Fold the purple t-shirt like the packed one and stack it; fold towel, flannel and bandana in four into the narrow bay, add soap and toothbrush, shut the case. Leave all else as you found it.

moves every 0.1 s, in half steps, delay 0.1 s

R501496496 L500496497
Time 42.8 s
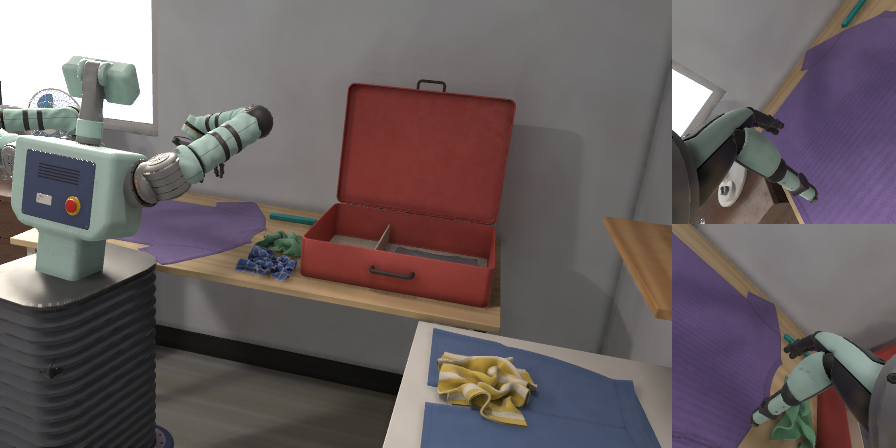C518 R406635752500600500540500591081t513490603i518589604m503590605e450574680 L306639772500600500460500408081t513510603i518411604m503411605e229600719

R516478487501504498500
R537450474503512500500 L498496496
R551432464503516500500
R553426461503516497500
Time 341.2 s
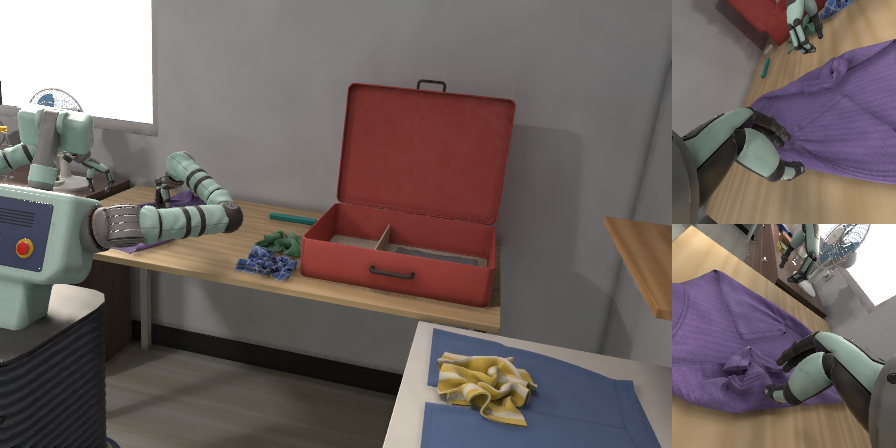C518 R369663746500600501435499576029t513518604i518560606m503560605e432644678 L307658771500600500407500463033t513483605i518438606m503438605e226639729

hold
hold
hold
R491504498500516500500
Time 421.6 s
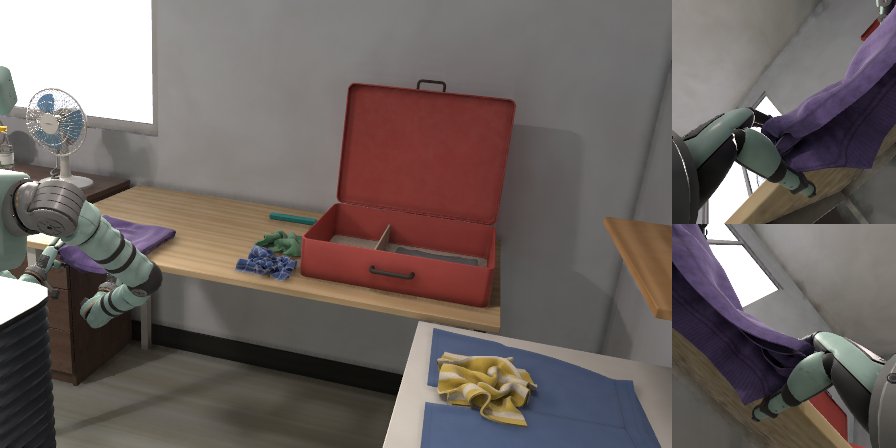C518 R355695695525515596499401515075t513497605i518582606m503587606e390667612 L302692708526514596491599488079t513505605i518416606m503412605e229665656

R500490497t501527500i499482500m500489500 L498492499m500505500
R500490497t501518498i500488498m500492499 L498492499t500496501i500502500m500501500
R498490499t501519493i500480494m500483498 L500492497t500485501i500508501m500505500
R498490499t501520491i500475493m500476497 Lt500497500i500504500
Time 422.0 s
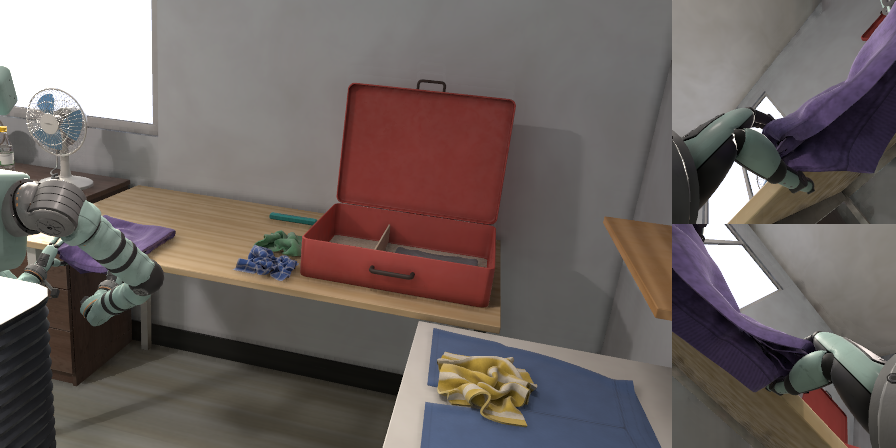C518 R355693695525515596499401515029t514527606i517563607m504573605e391666612 L302691708526514596491599488072t513502605i518419606m503417605e229665657

R500490497t500507496i500487497m500484499 L500494500500498500500m500505500
R500492497t499492501i500497499m500494500 L500492500t500504499i500500499m500505500
R500492497t499478503i501509500m500509501 L500492497t500500499i500502499m500505500
R500492497t499486503i501504500m500502501 L500492497i500504500m500505500
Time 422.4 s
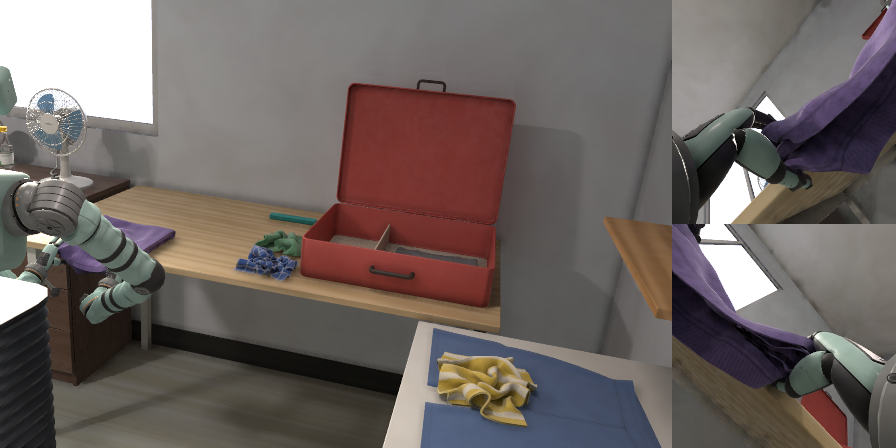C518 R354691695525515596499401515011t513532602i517555605m504556604e392666612 L302690708525514596491599488063t513499605i518423606m504423605e229665657

R501490498t499485501i501509500m500506500 L498492499t500497500i500505500m500505500
R501488498t500496500i500502500m500501500 L498492499t500496500i500505500m500505500
R498490499501500498500t500493500i500506500m500506500 L500492497t500496500i500505500m500505500
R498490499t500499500i500501500m500502500 L501492498t500494500i500505500m500505500
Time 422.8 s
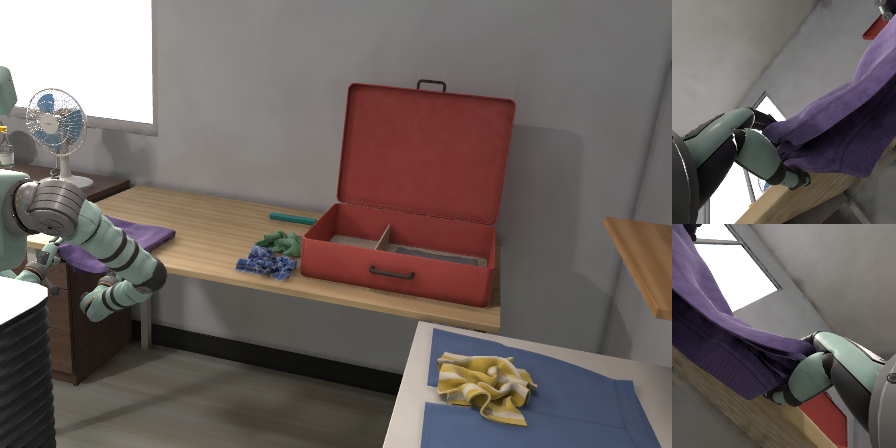C518 R355690695525515596499401515033t513516604i518563605m503562605e393665612 L302689708525514596492599488054t513495605i518429605m504429605e228664657

R498490499t500497500i500502500m500503500 L500492500t500496500i500505500m500505500
R500490497 Lt500496500
R500492497 Lt500496500
L500496497t500496500
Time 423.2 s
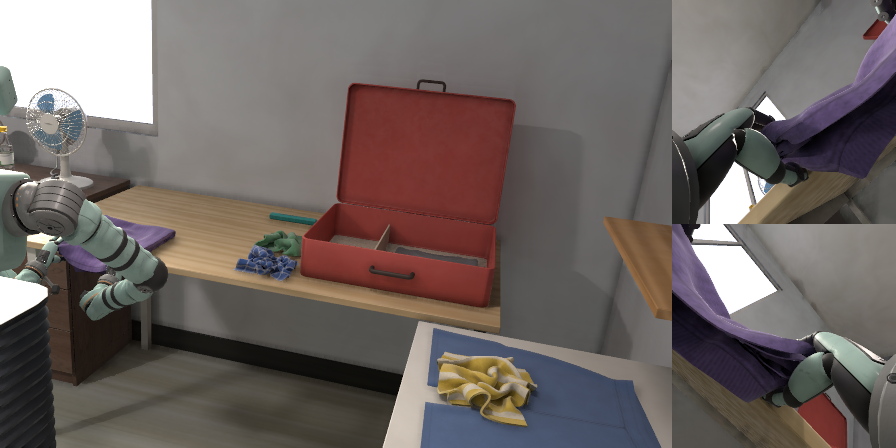C518 R354688695525514596498401515039t512513604i518565605m503565605e394664612 L302688708525514596491599488044t513491605i518434605m504434605e228664657

Lt500494499i500505499m500503499
Rt500503500i500499500 Lt500499500i500502500m500502500
Rt501510499i499495500m500497500 Lt500498500m500501500
Rt500503500i500499500m500499500 Lt500490499i500506500m500504500
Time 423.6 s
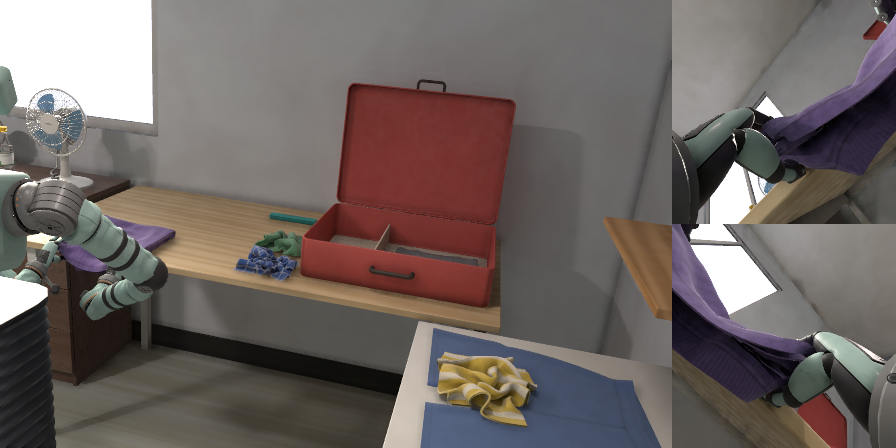C518 R354688695525514596498401515038t513514604i518565605m503566605e394664612 L302688708525514596491599488037t513486604i518437605m504436605e228664657

Rt501509498i500494499m500496499 Lt501482497i500511498m500506499
Rt500499500i500498500m500498500 Lt502474493i500517496m500510498
Rt500502500i500498500m500499500 Li500513496m500509498
Rt500509499i500494499m500497500 Lt500493498i500506499
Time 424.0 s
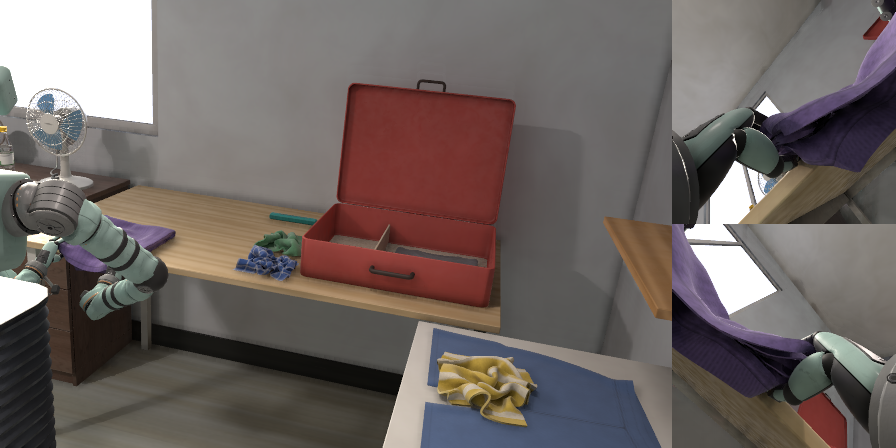C518 R354688695525514596498401515028t513521604i518560605m503562605e394664612 L302688708525514596491599488008t514467601i518450603m504444604e228664657

Rt500499500i500499500m500500501 Lt500501501i500501500m500502500
Rt500506499i500495499m500497500 Lt499502502i500500501
R500498500t499496501i500501501m500499500 Lt499506502i500497501m500498501
Rt500501500i500499500 L498498499t499510502i500494501m500496501
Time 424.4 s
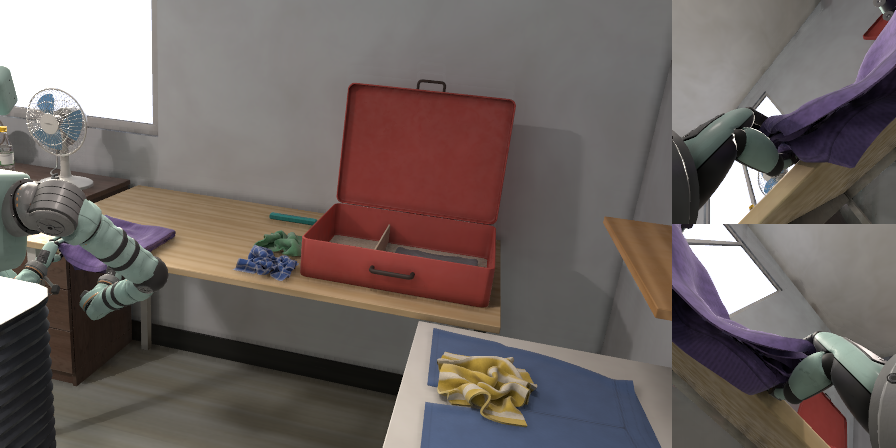C518 R354688695525514596498401515022t513524603i518556604m504561605e394664612 L303688708525514596492599488008t514469602i518449604m504447604e228664657

Rt501508498i500495499m500496499 Lt499510502i500493502m500495502
Rt500498500i500501500m500498500 Li500495501m500497501
Rt500496501
Rt499494502 Lt500499500i500502500m500502500
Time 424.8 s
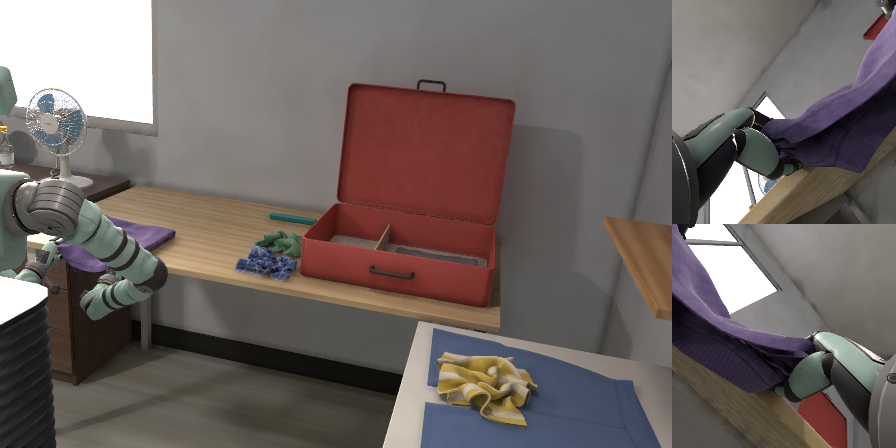C518 R354689695525514596498401515018t513526603i518555604m504558605e394664612 L302688708525514596492599488023t512478604i518443605m504442605e228664657

R500498497t500507499i500495499m500498499 Li500502500
Rt502519494i499488497m500495498
Rt503525491i499484495m500492498
Rt502520492i499487496m500493498 Lt500498500i500503500m500503500
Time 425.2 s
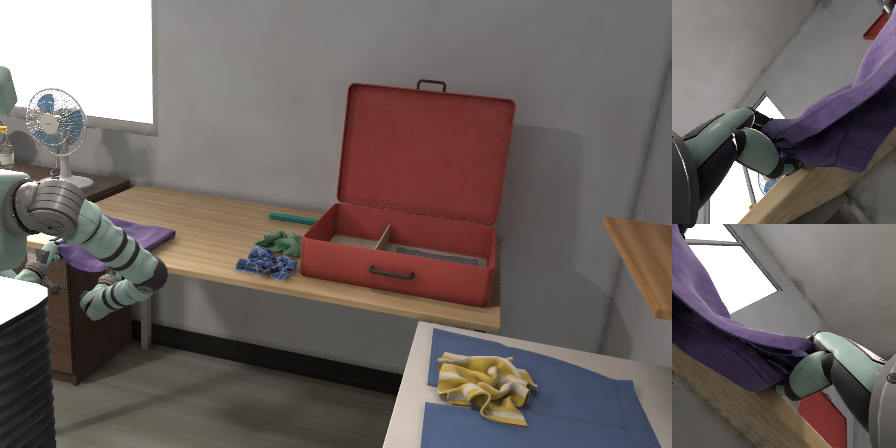C518 R354689695525514596498401515008t513532602i517550603m504555604e394665612 L302688708525514596491599488020t513477604i518444605m504444605e228664657

Rt502518492i500487495m500494498 Lt500496499i500503499m500502499
Rt502516493m500495499 L500498497t501487497i500508498m500504499
Rt502514494i500489496 Lt500499500i500501500m500501500
Rt501510497i499491498m500497500 Lt501494498i500504499m500503499
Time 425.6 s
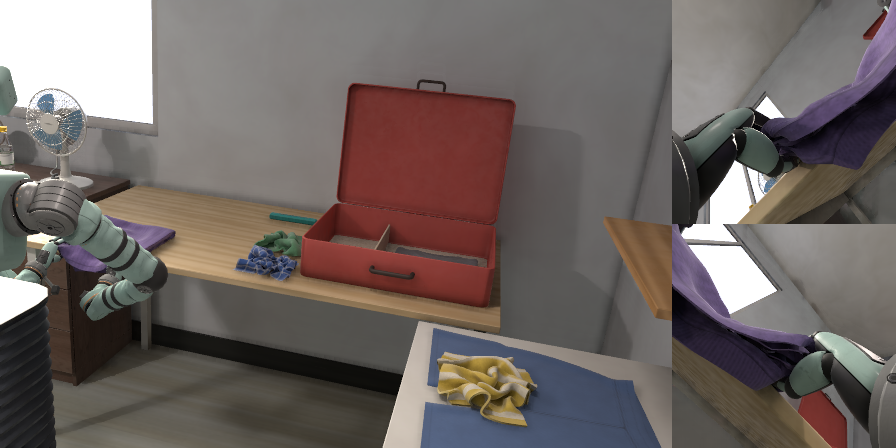C518 R354689695525514596498401515005t514534602i518550604m503552604e394665612 L302689708525514596492599488009t513470603i518450604m504447605e228664657

Rt500506498i499494499m500498500 Lt501489496i499508497m500505498
Rt500507498i500492498 Lt502484494i499511496m500507498
Rt501510497i500491497m500496499 Lt502480491i499513495m500508497
Rt501513495i500490496 Lt503480490i500514494
Rt502521490i499484493m501492497 Lt503479490m500508497
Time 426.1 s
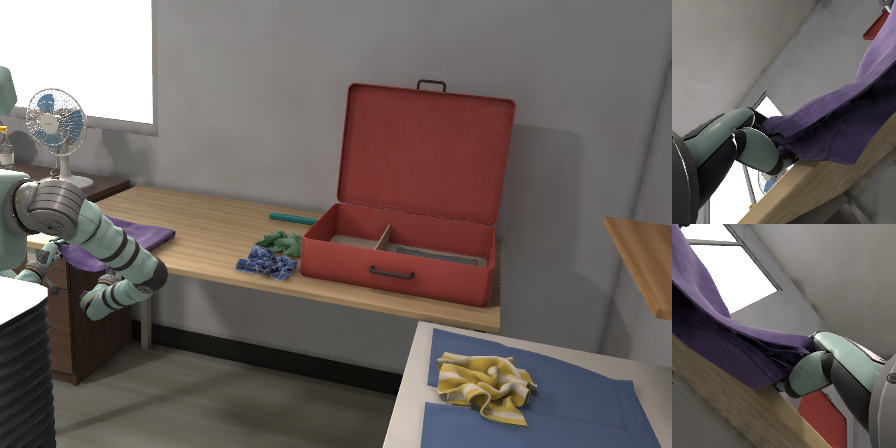C518 R354689695525514596498401515005t514532603i518550605m503551604e394665612 L302689708525514596492599488003t513467602i517452604m504451604e228664657

Rt502523488i499482492 Lt503478490i499515494
R498498499
Rm500492497 Lt502477489i497516493m501509496
Rt501524488i494484493
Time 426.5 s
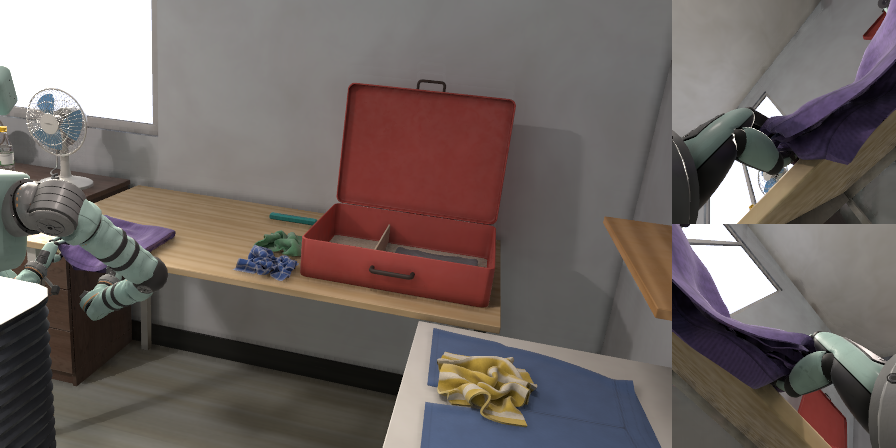C518 R354689695525514596498401515004t516533603i522549604m504550605e394665612 L302689708525514596492599488003t513467603i518452604m503451604e228664657

Li499517492
Ri495482492m500492496 Lm500509496
hold
Lt502476488i495515493m500510496
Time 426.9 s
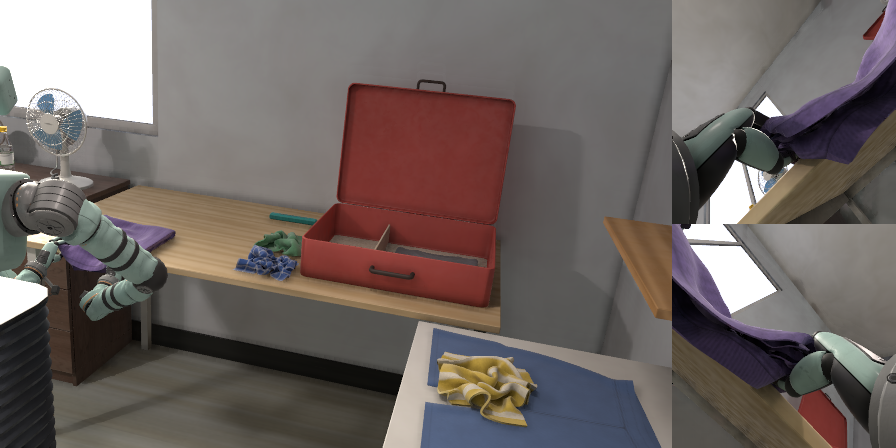C518 R354689695525514596498401515003t513534603i516550605m503549605e394665612 L302689708525514596492599488003t515467603i522453604m504451604e228664657

Rm500492496
Rt501524488
Lt502475488i494515493
hold
Li494516493
Lm501510496
hold
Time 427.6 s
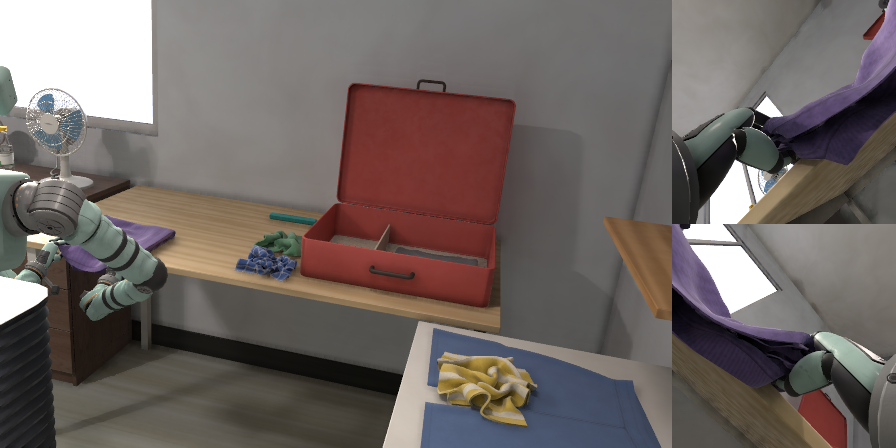C518 R354689695525514596498401515003t516533603i522549605m503549605e394665612 L302689708525514596492599488002t514468603i522453605m503452605e228664657

Lt503474487i496518491
Lm501510495
R501496498
R500482500496500502500 L500482503496500502500e497484513
R500464503493500502500e519476511 L501466506493500502500e489472522
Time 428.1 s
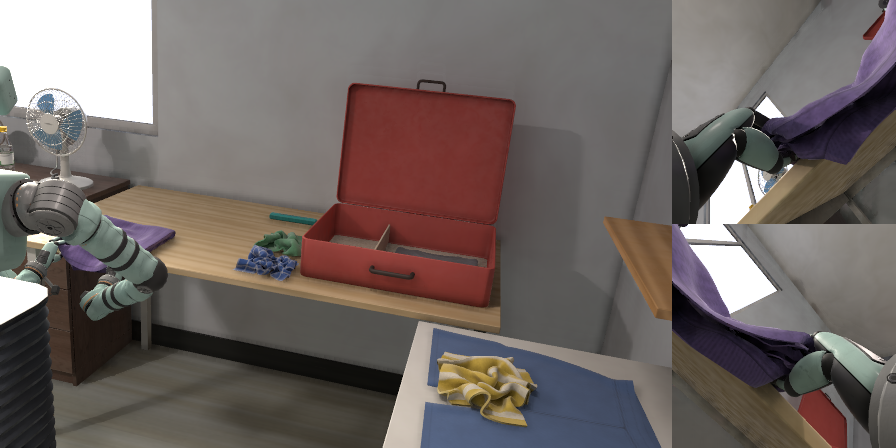C518 R355688695525515596498401515003t516533603i522549605m503549605e394665612 L302688708525515596491599487002t513468603i520454605m502453605e228664657

R502456504493500502500e524470512 L501458506493500502500
R502458504492500504500e522472511 L501458506492500504500
R501458508489500504500 L501458511489500504500
R503460513486500504500 L503460515486500501500
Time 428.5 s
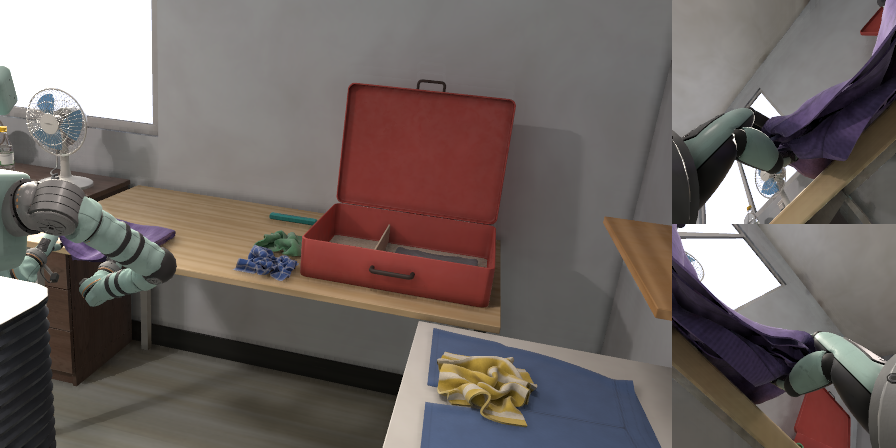C518 R355680696525522594501403522003t516533603i522549605m503549605e399659614 L303680710524522595489597480002t513468603i520454605m502453605e225658662

R506460515486500504500 L506460515486500501500
R506460515486500504500 L504462514485500503500
R506460515486502504500t501525487 L503460515485500503500t503473487m502510495
R504460514485500506500 L503460515485500503500e493464521
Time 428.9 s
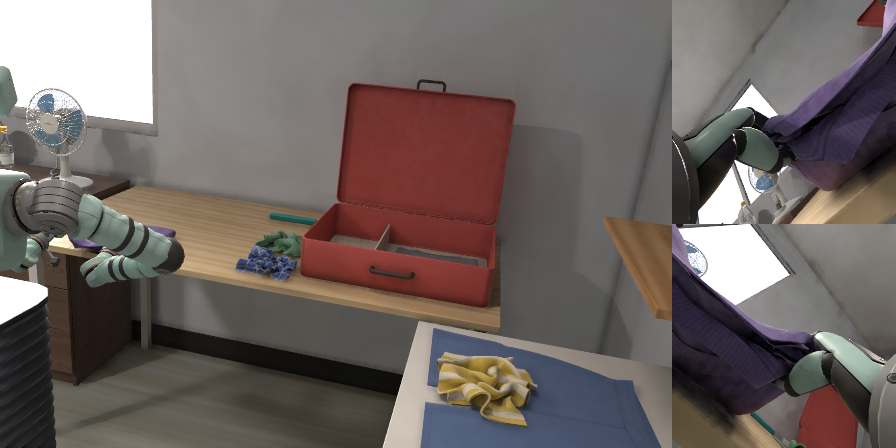C518 R356672700524533591504406533003t516533603i522549605m503549605e403652616 L304673713524533591487594469002t513468604i519454605m502453605e222651666

R503460515485500506500 L504460517485500503500e496462520
R506462515485500503500 L504460517485500503500m500511495e496466517
R506460515483500504500e513462516 L503460515483498504500e497468516
R504462514485500506500e508464515 L504464514485498503500e499470514
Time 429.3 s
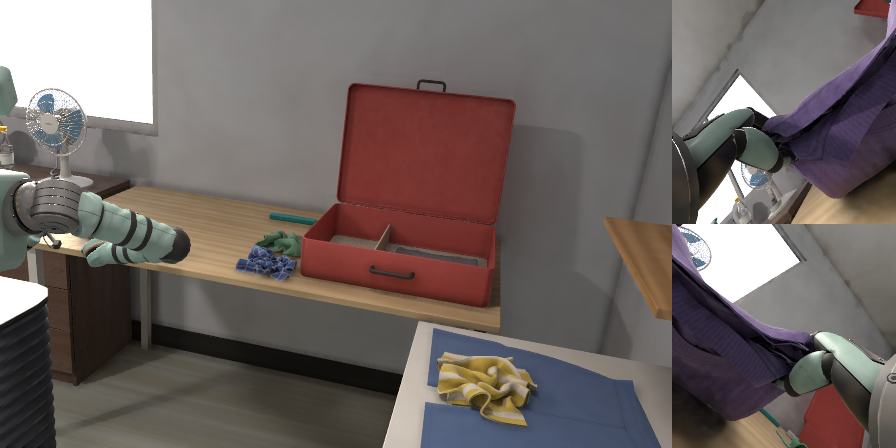C518 R357665704523545587507411544003t516533603i522549605m503549604e407646618 L305665717523545587485589458002t514468604i519454605m504453605e220644670

R501474508492500504500m501492496 L502474507490500502500
L500488500
hold
hold
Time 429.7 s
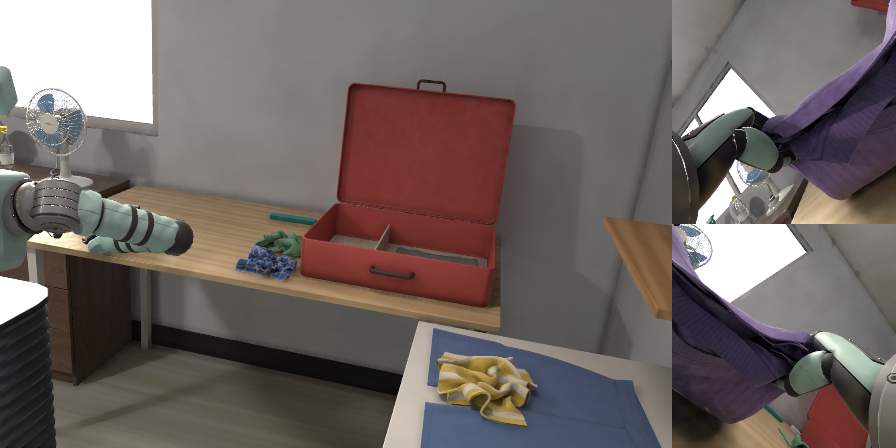C518 R357661705522550584510413549003t516533603i522548605m503549604e408641620 L305661719522550584483586452002t513468604i519454605m503453605e219639672

hold
R502472510490500502500 L502472510492500501500
R506448524481500505500 L506448524482500503500
R507440526478500505500e506444521 L507440526479500506500
R507438526478500505500e505440522 L507440526479500506500
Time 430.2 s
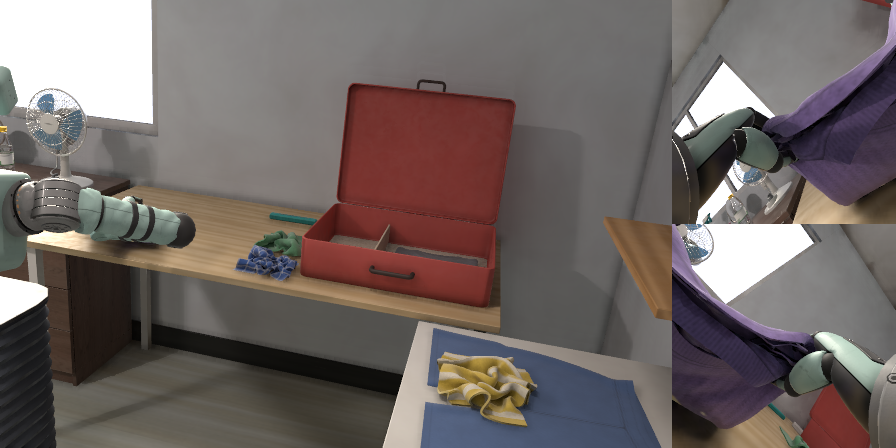C518 R358655709521558579512419557003t516533603i522548605m503549604e409637621 L306655723521558579482582445002t513468604i519454605m503453605e219635673

R505438528478500505500e502442520 L507438526478500505500t503472486e506438518
R507440529478500505500e499444520 L508438528478500505500e508436515
R508438528478500505500e497442519 L505438528479500506500
R507438526476500506500e493442518 L507440526476500506500
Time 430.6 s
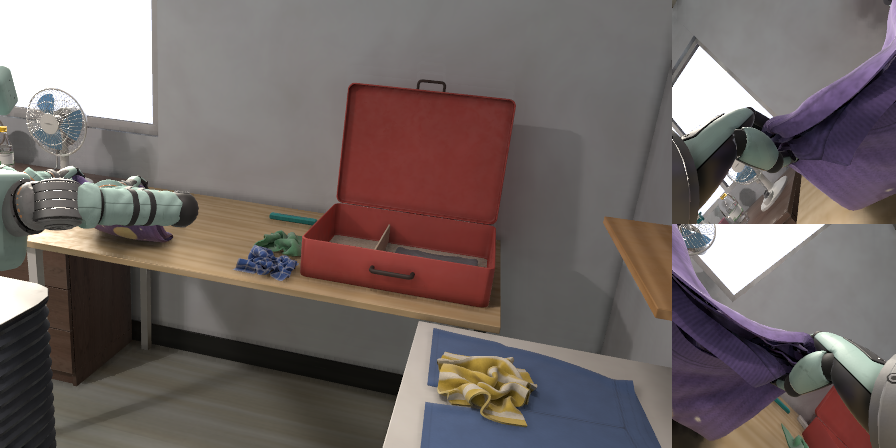C518 R360643715518571568514430570003t516533603i522548605m503549604e410624625 L308643729518571568479571432002t513469604i519454605m503453605e220622677

R507438526476500506500e490444518 L507440526476500506500
R506438524478500505500e489446517 L506438524479500506500
R506438508478500505500e492448509 L506438508479500506500
R508434494479498506500e497448500 L508432494478502505500i497518492
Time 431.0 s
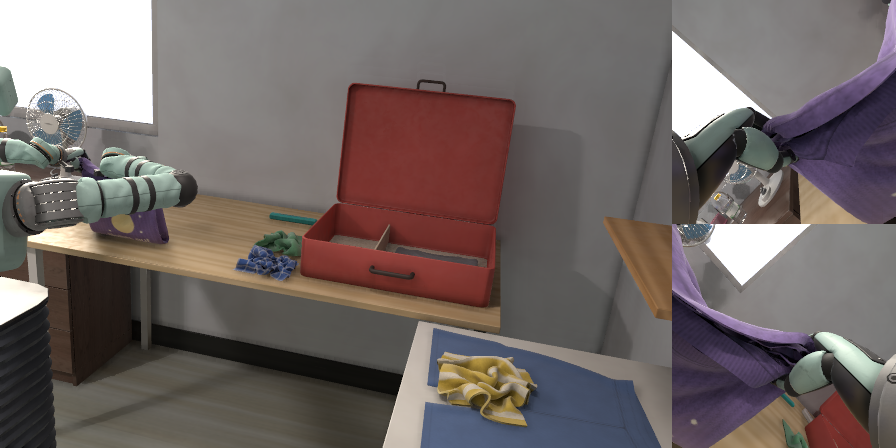C518 R361630721515583554517444581003t516533603i522548605m503549604e408611629 L309631734514582555476557421002t513469604i519454605m503454605e223610678

R507434485479498506500e496448499 L507432485478502505500
R507434485478500505500 L506434484479502506500
R506434487478500505500 L507436485479502506500i499518491
R507438485478498505500 L508440484479500506500t504471485
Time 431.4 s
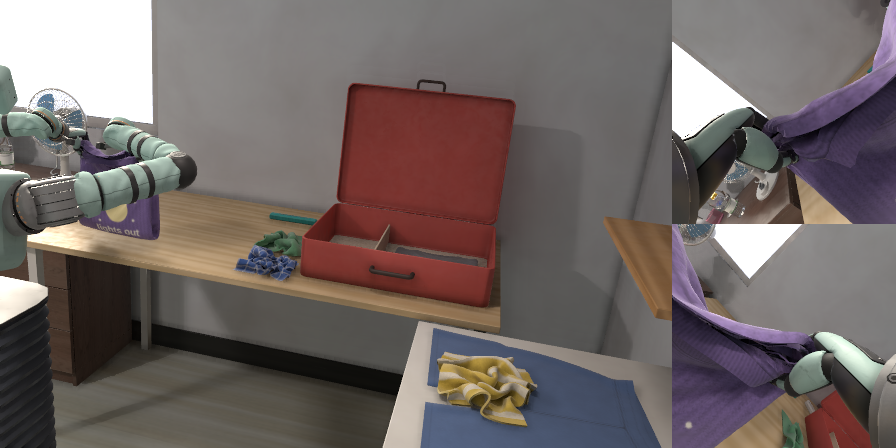C518 R363617718511591540519458589003t516533603i522548605m503549604e408599628 L311617732511591541472542414002t513469604i517454605m504455605e226598678

R514454470485498503500 L514454465485500506500
R521472453493498502500 L520472444492502504500
R525480445496500502500 L524478434496502502500i500518491
R525480445496500502500 L522480433496502502500
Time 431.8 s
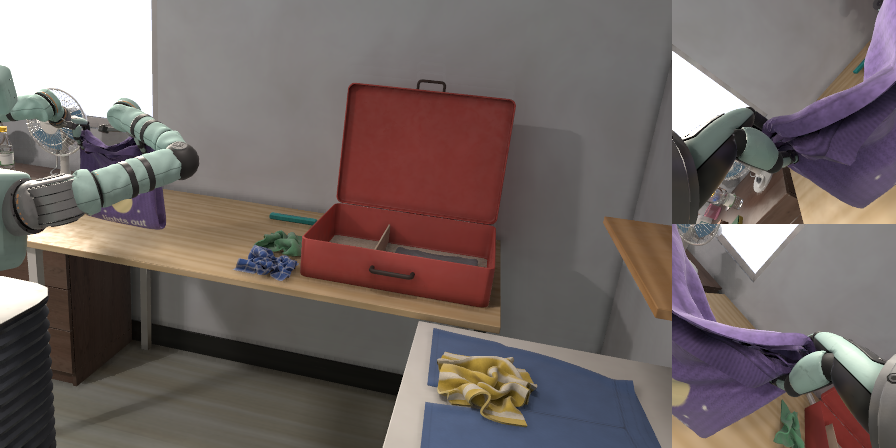C518 R367609711508595531518467593003t516533603i522548605m503549604e410593625 L314609723508594532470533410002t513469604i516455605m504455605e230590678

R522480445496498502500 L521482434495502503500
R522482445493498502500 L521480437495502503500
R523482447493500502500 L521480437495502503500
R523480447494500501500 L521480434
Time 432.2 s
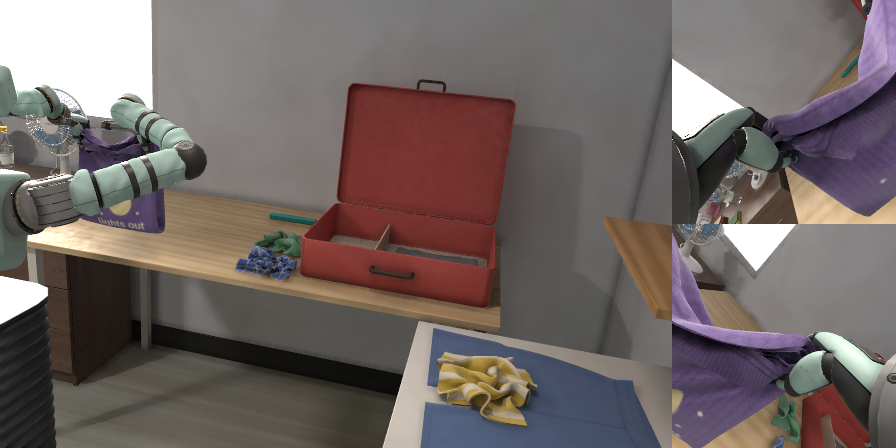C518 R372605699507596528518471594003t516533603i522548605m503549604e416590615 L319605709507596529468529410002t513469604i517455605m504455605e234584676

R523480447494500501500 L521480434496502502500
R522480445495498503500 L521482434495502503500
R521480447495498503500 L520482436495502503500
R522480448494500501500 L520480436495502503500
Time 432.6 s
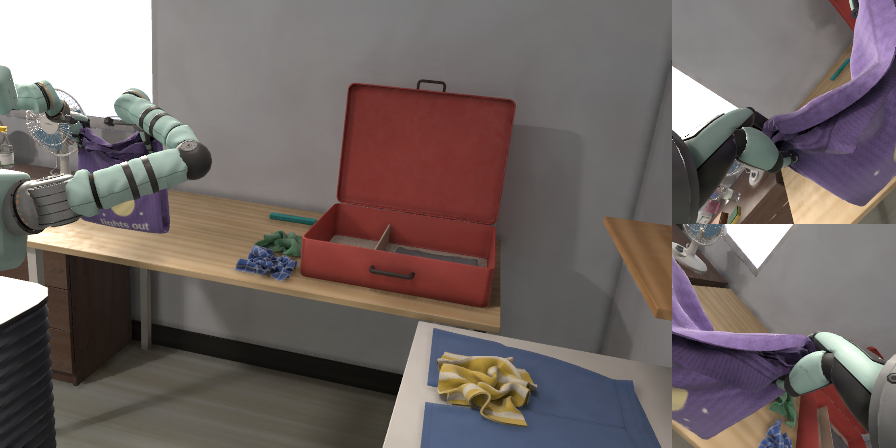C518 R377602687505597525517474595003t516533603i522548605m503549604e421587604 L324602694505596526467526409002t513470604i517455605m504455605e240576674

R522480448494500501500 L520480436495502503500
R521482447493498502500 L520480436496502502500
R522480445 L520480436496504502500
R522478445496500502500 L520480436495504503500
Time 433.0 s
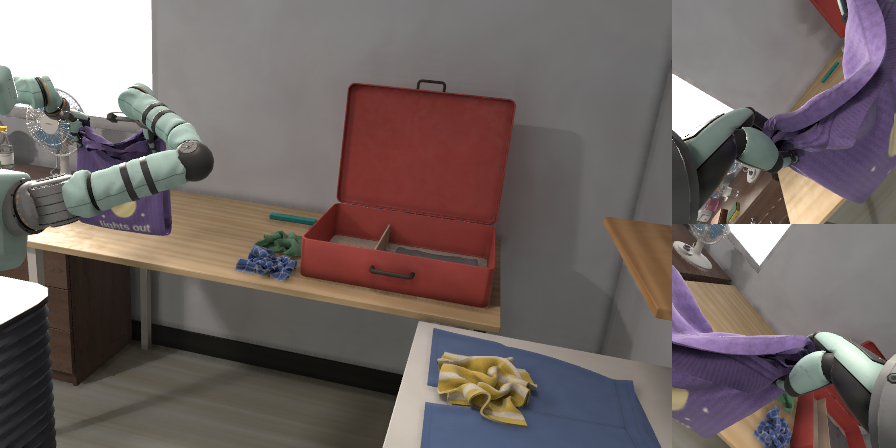C518 R383598676504597522517478596003t516533603i522548605m503549604e424585593 L329598680504597523465523409002t513470604i517455605m504455605e246568670

R521480447493498502500 L520482436495502503500
R519480448493498502500 L520482436496502502500
R522480448 L520480436494502501500
R521480447494500501500 L520480436494502501500
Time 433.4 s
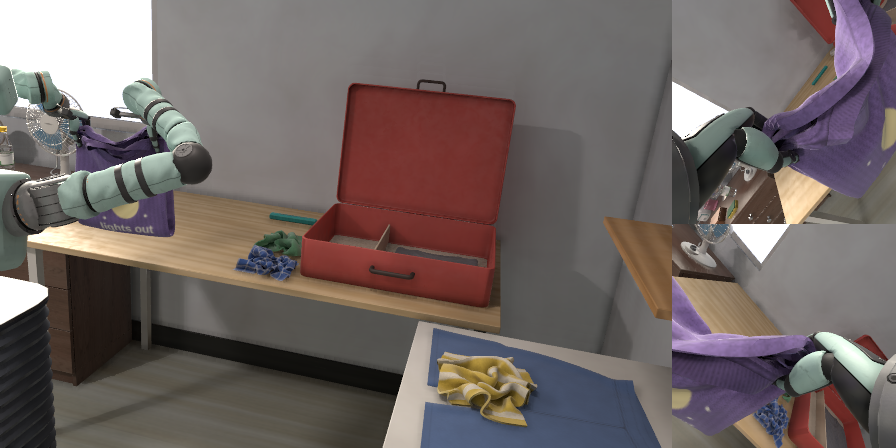C518 R388595664502598519516481597003t516533603i522548605m503549604e426583580 L335595666502598520462519409002t513470604i517455605m504455605e253560663

R521480447493498502500 L520480436495502503500e536478470
R521480447 L520480436495502503500
R521480447496500502500 L520480436496502502500
R520480451493500502500 L519482440496502502500
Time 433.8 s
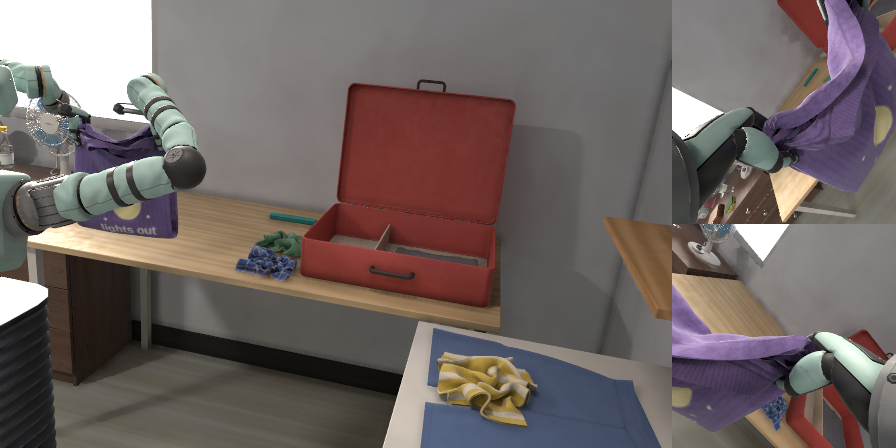C518 R393591652501599516516484597003t516533603i522548605m503549604e425582567 L340591652500599516461515409002t513470604i517455605m504455605e261553656

R510486469 L509488464
L500494487t503470485
hold
Lm501509495
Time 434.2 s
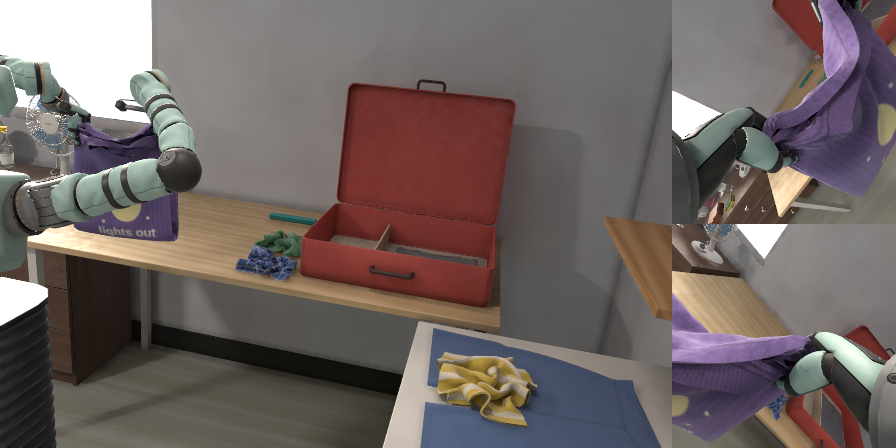C518 R395589647500599514516487598003t516533603i522548605m503549604e424582560 L342590645500599514460513409002t513470604i517455605m504455605e265550650

hold
hold
R497494495 L497496495
R497494495 L495496496
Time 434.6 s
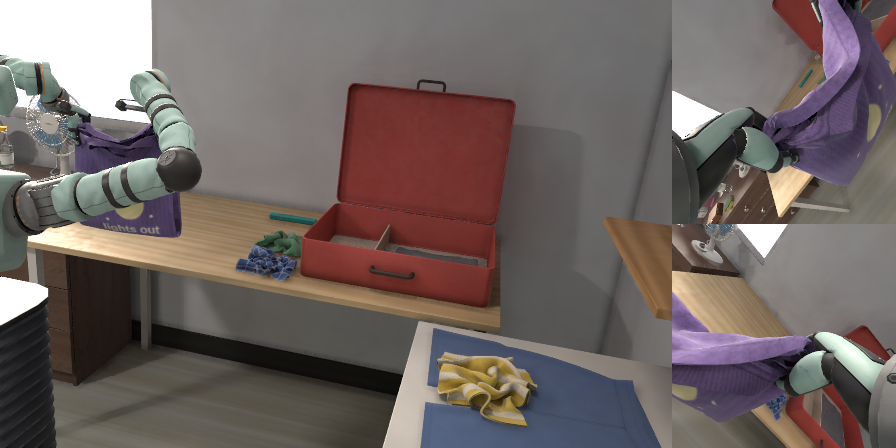C518 R395589647500599513516487598003t516533603i522548605m503549604e424582560 L342590645500599514460513409002t514470604i517455605m505455604e265550650

hold
R496496499
hold
hold
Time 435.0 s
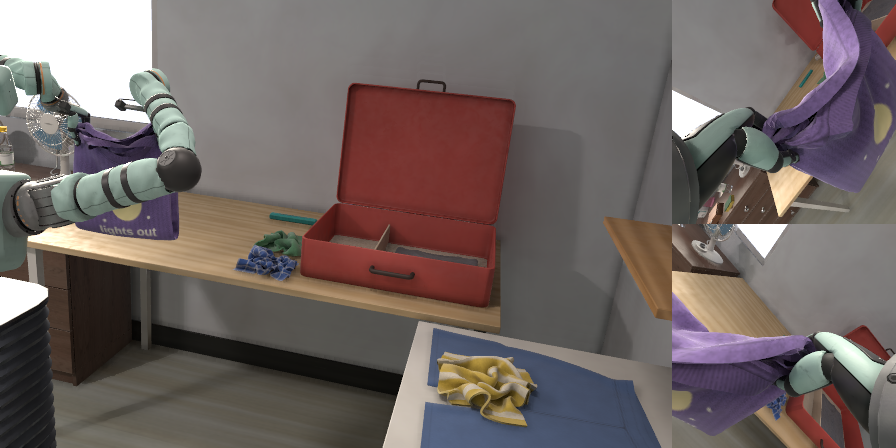C518 R395589647500599513516487598003t516533603i522548605m503549604e424582560 L342590645500599514460513409002t514470604i517455605m505455604e264550650

hold
hold
hold
hold
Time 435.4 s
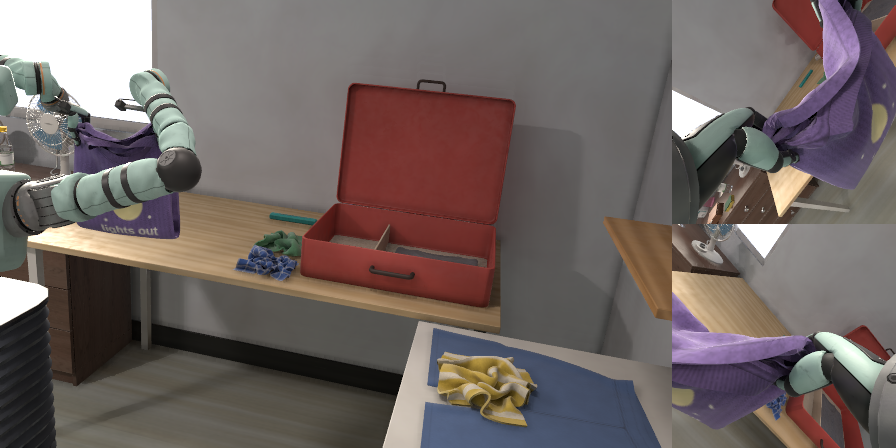C518 R395589647500599513516487598003t516533603i522548605m503549604e424582560 L342590645500599514460513409002t514470604i517455605m505455604e264550650

hold
hold
hold
hold
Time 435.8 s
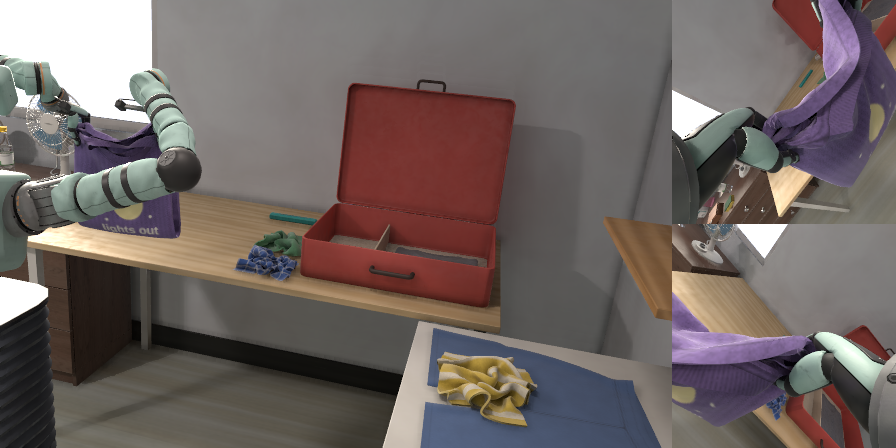C518 R395589647500599513516487598003t516533603i522548605m503549604e424582560 L342590645500599514460513409002t514470604i517455605m505455604e264550650

hold
hold
hold
hold
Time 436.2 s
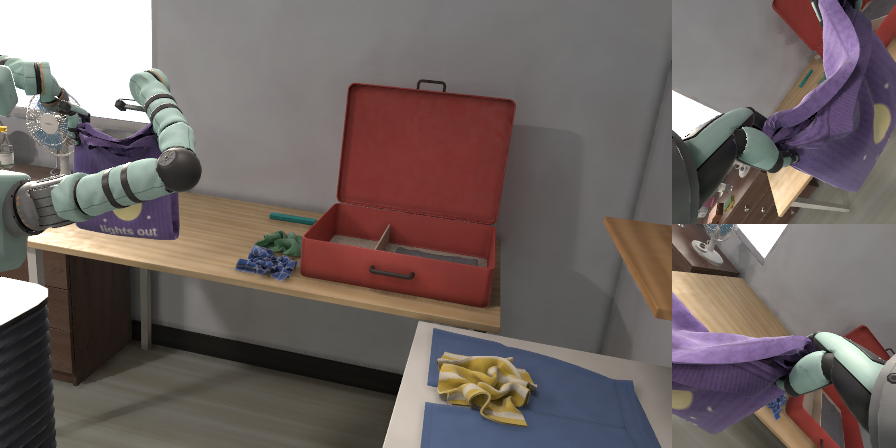C518 R395589647500599513516487598003t516533603i522548605m503549604e424582560 L342590645500599514460513409002t514470604i517455605m505455604e264550650

hold
hold
hold
hold
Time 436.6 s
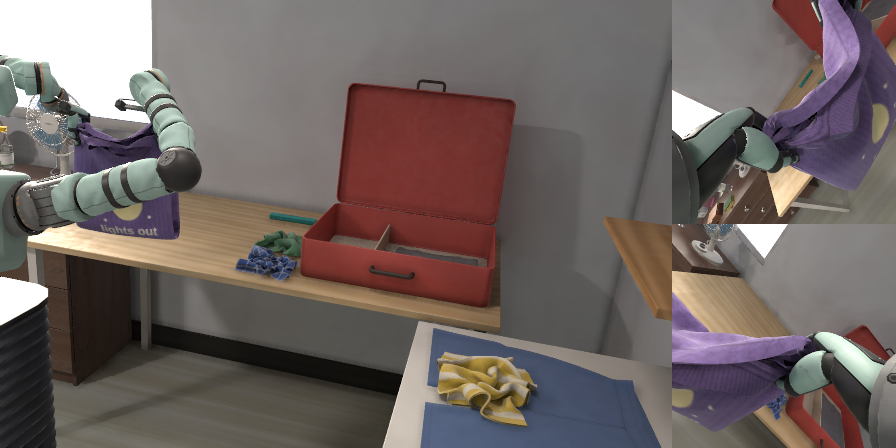C518 R395589647500599513516487598003t516533603i522548605m503549604e424582560 L342590645500599514460513409002t514470604i517455605m505455604e264550650

hold
hold
hold
hold
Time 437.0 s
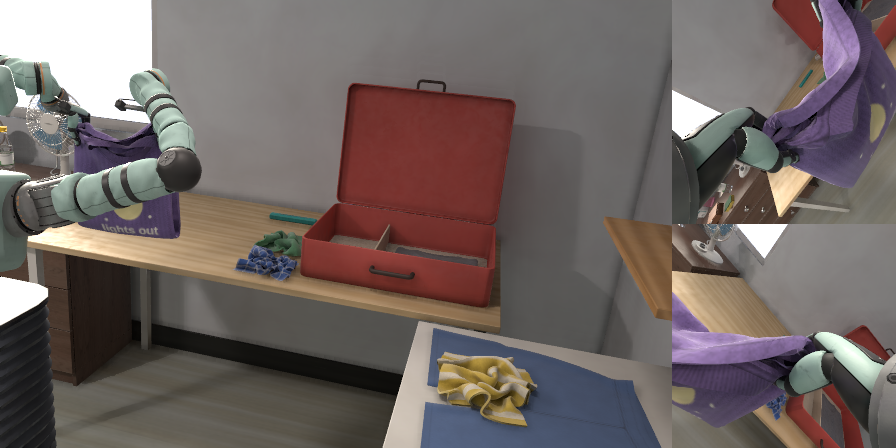C518 R395589647500599513516487598003t516533603i522548605m503549604e424582560 L342590645500599514460513409002t514470604i517455605m505455604e264550650

hold
hold
hold
hold
